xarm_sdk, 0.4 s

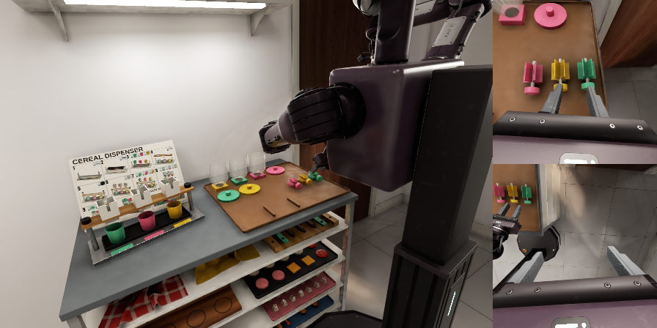R 360 -472 1209, 0 0 -100, 7 -100 0, 110. L 436 -199 891, 63 -13 -76, -21 -98 -1, 41. Base. Camera -293 619 1355, 80 -48 -36, -54 -84 -8
right.set_servo_cartesian([360.2, -471.6, 1209.2, -179.9, -0.1, 3.9])
right.set_gripper_position(850)
left.set_servo_cartesian([436.4, -198.8, 890.8, -179.3, -40.1, -12.6])
left.set_gripper_position(313)
base.move(0.0, 0.0, 0.0)

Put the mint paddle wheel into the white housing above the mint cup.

right.set_servo_cartesian([361.2, -471.3, 1209.1, -179.9, -0.1, 3.9])
left.set_servo_cartesian([437.2, -198.6, 890.5, -179.3, -40.1, -12.6])
base.move(-4.2, -75.5, 5.6)
